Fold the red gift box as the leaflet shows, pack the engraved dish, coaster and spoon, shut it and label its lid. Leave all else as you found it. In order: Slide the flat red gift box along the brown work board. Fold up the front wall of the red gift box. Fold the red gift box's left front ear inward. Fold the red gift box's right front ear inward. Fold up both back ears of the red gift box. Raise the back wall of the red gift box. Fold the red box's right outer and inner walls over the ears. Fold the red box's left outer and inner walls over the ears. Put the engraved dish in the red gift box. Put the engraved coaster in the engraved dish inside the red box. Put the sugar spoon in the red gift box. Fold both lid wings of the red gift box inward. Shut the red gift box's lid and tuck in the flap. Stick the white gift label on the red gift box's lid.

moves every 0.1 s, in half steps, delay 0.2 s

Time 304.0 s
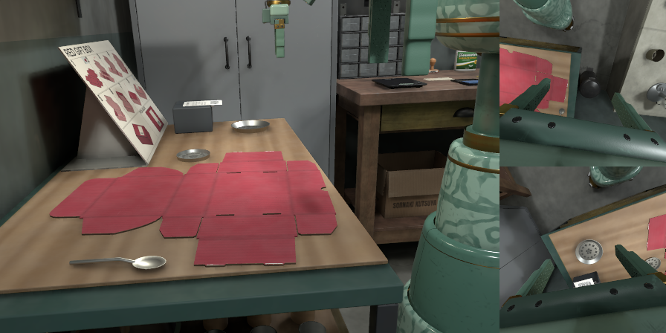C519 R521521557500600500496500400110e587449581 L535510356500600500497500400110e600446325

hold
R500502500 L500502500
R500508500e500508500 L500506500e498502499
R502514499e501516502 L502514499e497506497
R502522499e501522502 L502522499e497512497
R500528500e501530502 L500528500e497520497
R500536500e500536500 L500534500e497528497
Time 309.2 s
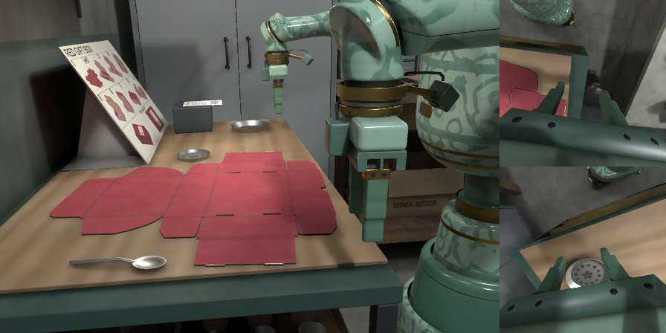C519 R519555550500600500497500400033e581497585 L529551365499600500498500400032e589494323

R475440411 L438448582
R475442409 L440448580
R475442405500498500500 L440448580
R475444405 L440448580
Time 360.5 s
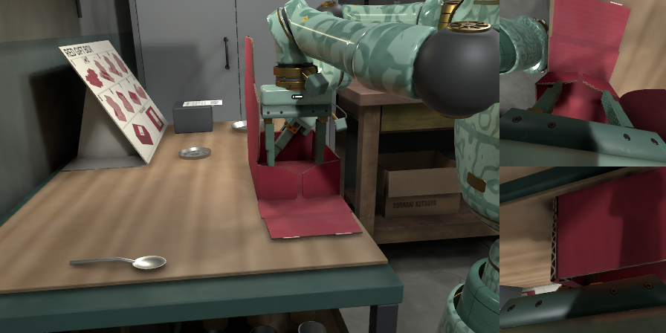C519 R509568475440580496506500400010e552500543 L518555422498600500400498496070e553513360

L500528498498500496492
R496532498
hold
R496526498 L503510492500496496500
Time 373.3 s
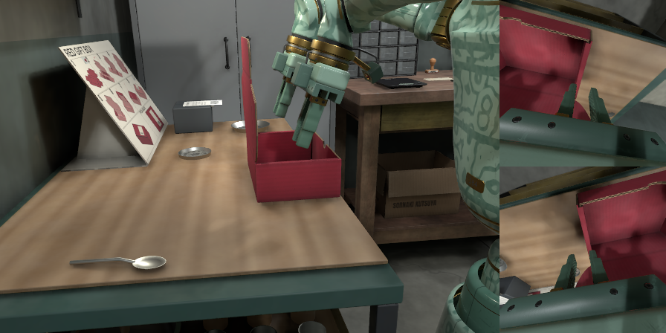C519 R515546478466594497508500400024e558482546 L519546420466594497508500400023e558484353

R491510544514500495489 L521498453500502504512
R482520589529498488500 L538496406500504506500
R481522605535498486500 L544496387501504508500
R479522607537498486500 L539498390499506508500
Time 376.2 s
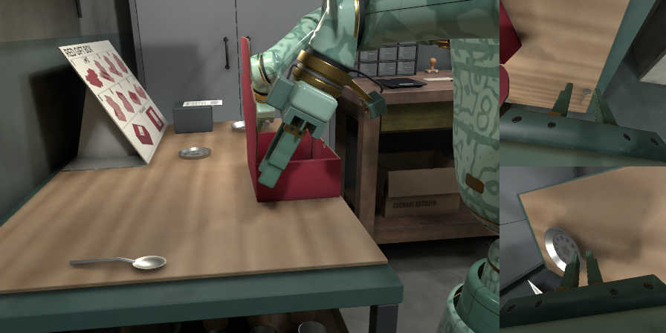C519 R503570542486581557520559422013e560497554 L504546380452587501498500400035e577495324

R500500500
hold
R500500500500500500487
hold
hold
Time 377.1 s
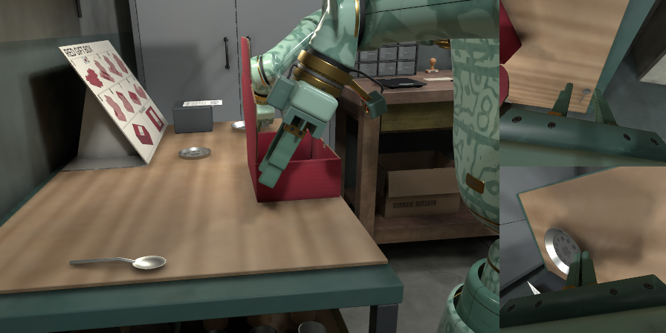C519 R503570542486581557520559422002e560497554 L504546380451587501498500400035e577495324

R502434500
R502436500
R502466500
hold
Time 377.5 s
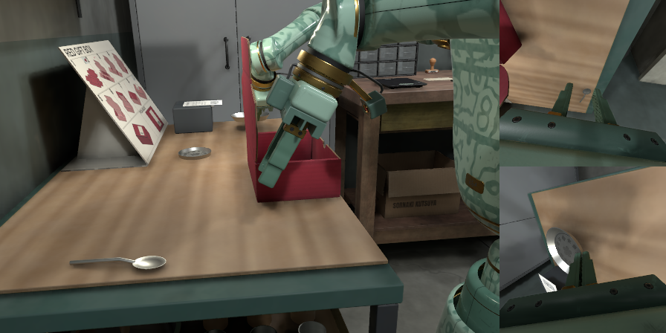C519 R503559542486581557520558421002e562492556 L504545380451587501498500400035e577495324

hold
hold
R511464485
R524434468
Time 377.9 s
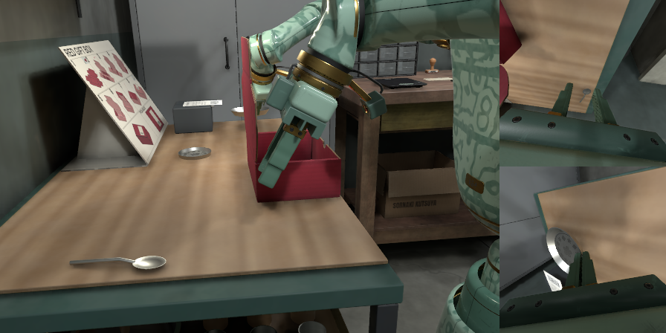C519 R503558542486581557520559421002e562491556 L504546380451587501498500400035e577495324

R538434446496500500500
R551456429492498497500
R560478412492498497500
R563492400492498497500
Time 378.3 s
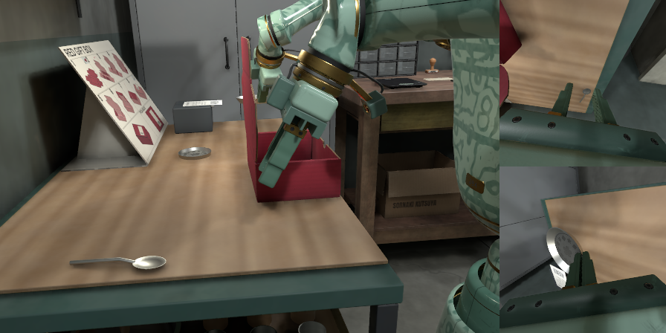C519 R510546531486583554521556420002e564483554 L504545380451587501498500400035e577495324

R555496389490498497500
R544496385490498495500
R530494382490496495500
R514490379490496497500
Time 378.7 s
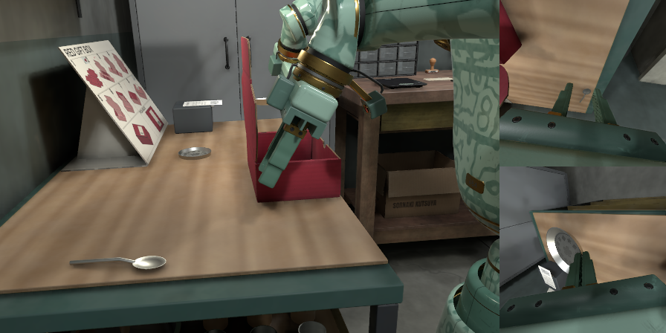C519 R521545509486586549523551417002e559475543 L504546380451587501498500400035e577495324

R502488374490498497500
R497488371490498497500
R495488371490496497500e472502402
R493488371490496499500
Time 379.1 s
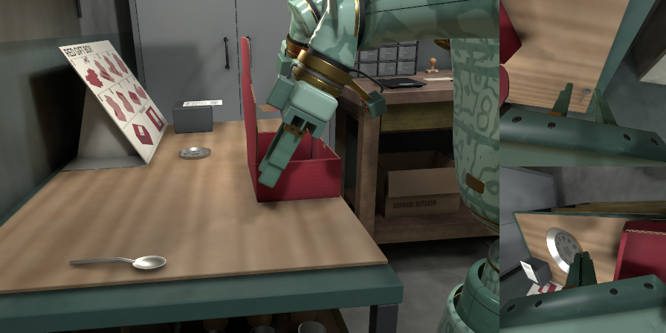C519 R522543482488589543526545414002e552470523 L504546380451587501498500400035e577495324

R493488371490496499500
R493486371490496499500
R493486369490496497500
R494494379490496497500
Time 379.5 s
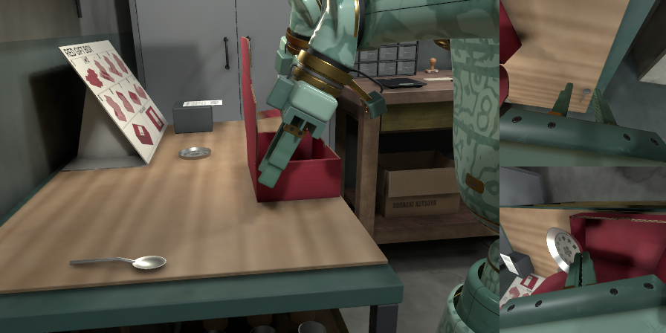C519 R520540455488592537529539412002e549471501 L504546380451587501498500400035e577495324

R497532424
R498572472
R500586498
R500580502
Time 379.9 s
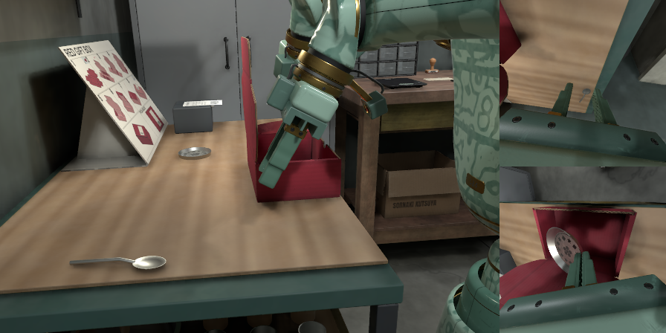C519 R519546438489594533531535411002e548478487 L504546380451587501498500400035e577495324

R502568498e488548503
R502556498
R502544500
R502536502
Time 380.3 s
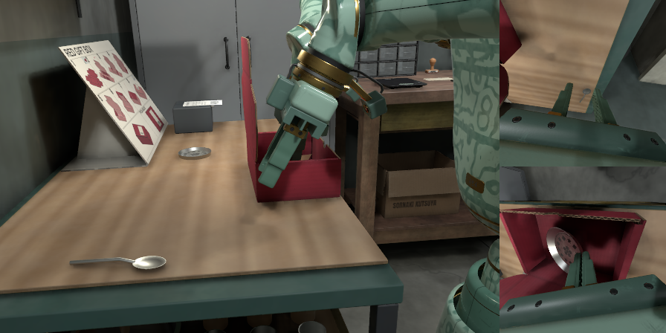C519 R519562438489594533531534411002e545488486 L504545380451587501498500400035e577495324

R500530500
R500528500
R502516500
R502506500
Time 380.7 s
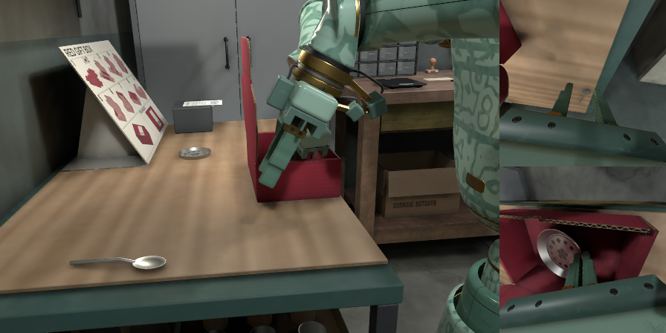C519 R519569438489594534530535411003e545493485 L504546380451587501498500400035e577495324

hold
hold
R500498500500500500500
hold
hold
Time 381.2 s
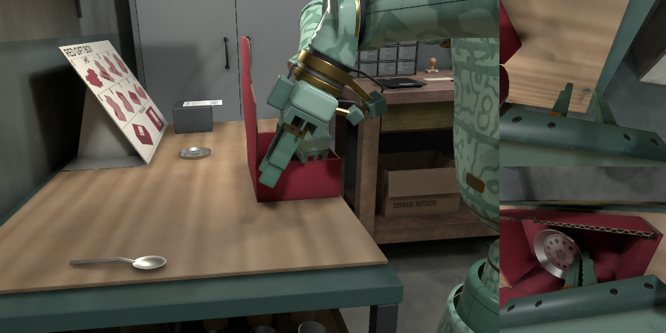C519 R519569438489594534530535412003e545493485 L504546380451587501498500400035e577495324

R502500500
R502500500498500500511
hold
hold
hold
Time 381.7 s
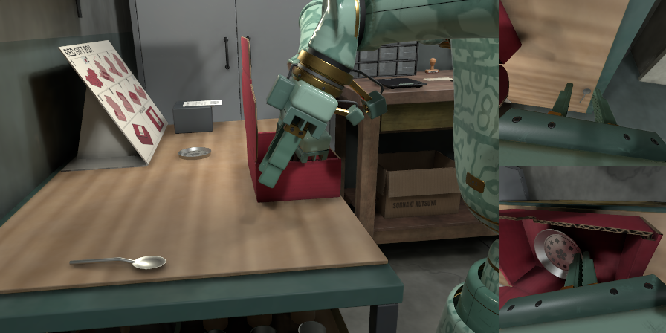C519 R519569438489593534530536412014e545493485 L504546380451587501498500400035e577495324

hold
R502480494498500500500
R505452488
R507434486
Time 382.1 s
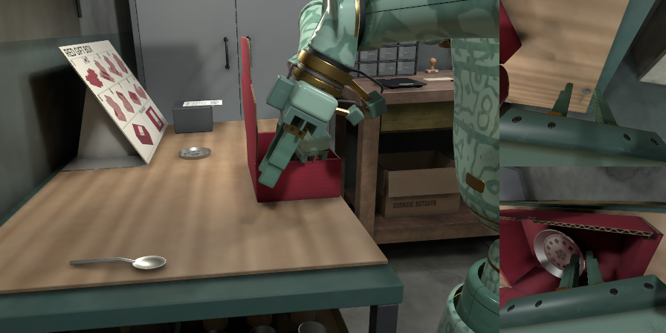C519 R520568438489594533531535411014e545492485 L504546380451587501498500400035e577495324

R507430486
R505428488
R505428492
R504448496
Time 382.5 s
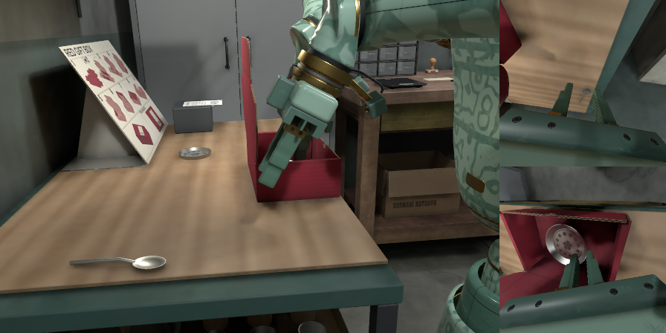C519 R521553435489594532531534411014e547483484 L504546380451587501498500400035e577495324

R502478498
hold
hold
R503496550496498502540
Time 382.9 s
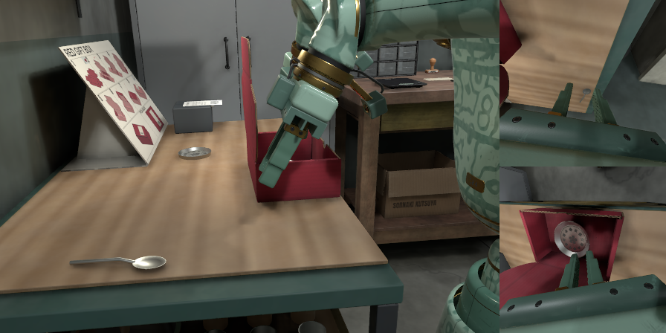C519 R521546434489594532531534411014e549479483 L504546380451587501498500400035e577495324

R505494601490498503540
R506494625488496505540
R506496627490496505540
R508498625490496503540e516510653
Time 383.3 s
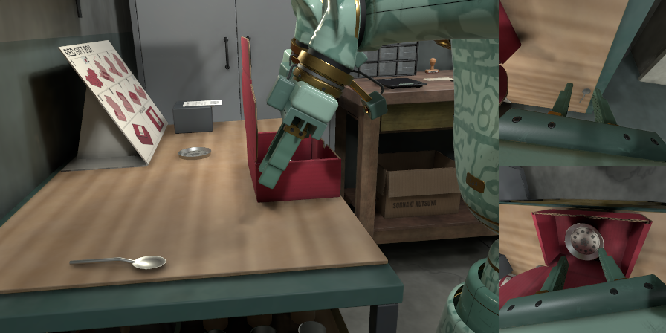C519 R521546451486595527531530410062e547475504 L504545380451587501498500400035e577495324

R508500625488496503516
R508500627488496503500
R508500627490496503500
R504500623490496503500
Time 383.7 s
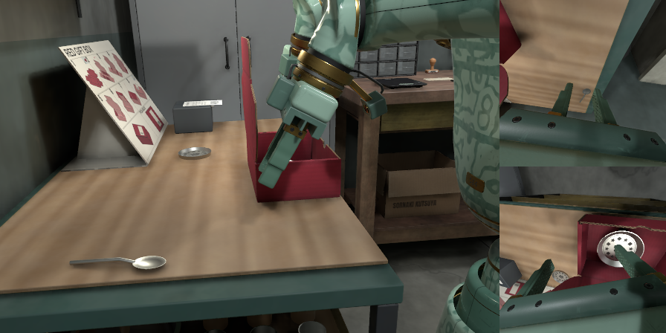C519 R522545478481597517533523409108e553479536 L504546380451587501498500400035e577495324

R496500616490496505500
R477500599490496505500
R457500575490496503500
R429500545490496503500
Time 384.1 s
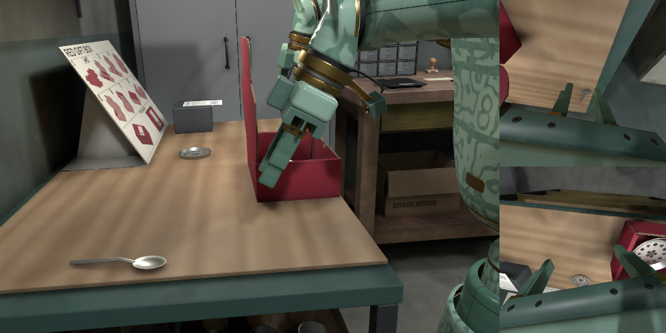C519 R521545502477597508536516408108e568487560 L504545380451587501498500400035e577495324

R404498522490496505500
R385500504489496507500
R376500492487496507500
R377498482487496507500
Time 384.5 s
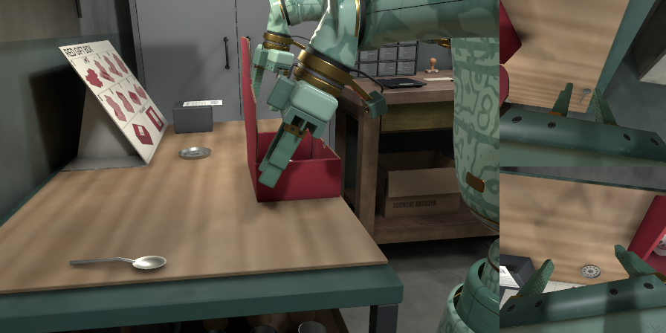C519 R501546509474597499538510408108e566492560 L504545380451587501498500400035e577495324

R383498474487496507500
R402512465487496507500
R424528461489496507500
R450552461494498506500
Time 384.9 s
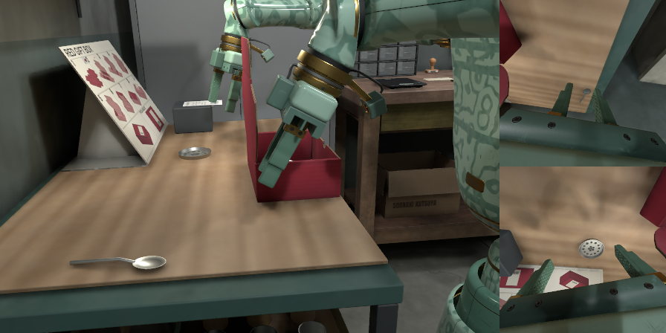C519 R477547504471595489541502409108e555497547 L504546380451587501498500400035e577495324

R472566466496498504500
R487548477
hold
hold
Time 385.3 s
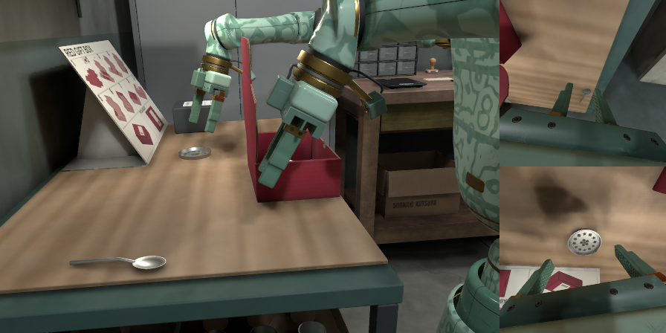C519 R469558498470594485542499409108e550504539 L504546380452587501498500400035e577495324

hold
hold
hold
R502498498
hold
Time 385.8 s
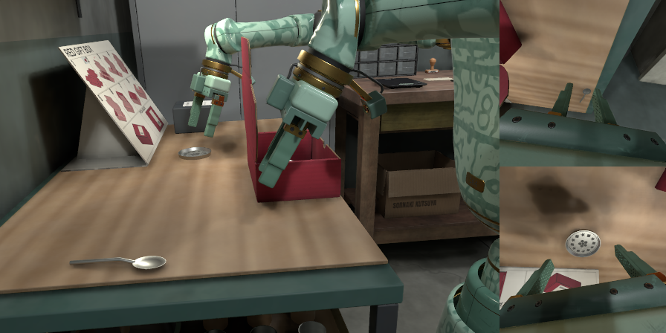C519 R469558497469594485542500409108e550504539 L504546380451587501498500400035e577495324

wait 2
R490538493
R481572489e486532469
R481566489
R488536493
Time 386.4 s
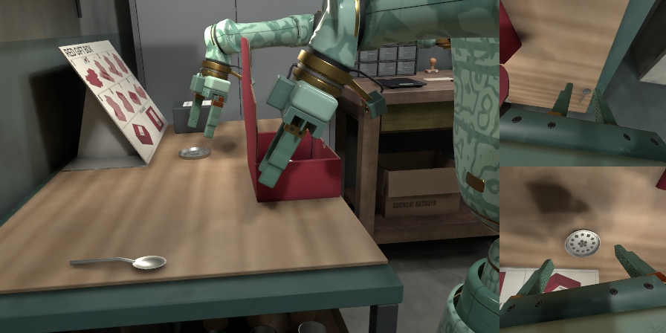C519 R468564496469594485542500409108e548507536 L504545380451587501498500400035e577495324

R496514498
hold
hold
hold
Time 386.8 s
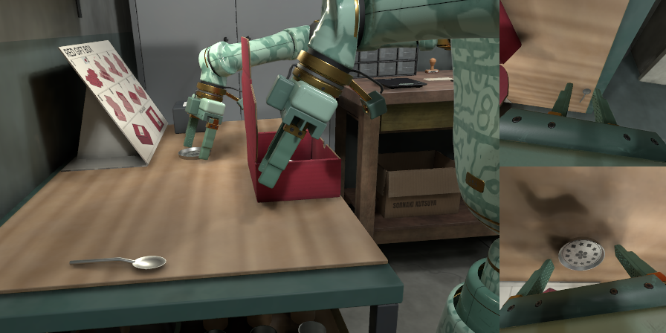C519 R466571495469594485542500409108e547510533 L504545380451587501498500400035e577495324

R502498500500500500460
hold
hold
hold
